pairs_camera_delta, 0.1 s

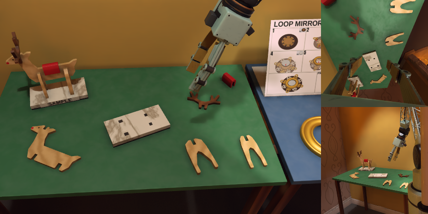R 111 -102 954, -42 71 57, 0 62 -78, 101. Camera 856, 1 -68 -73

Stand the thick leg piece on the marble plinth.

position x=+2 y=+16 z=+3 rotation rx=-1.4 ry=-7.9 rz=-5.6
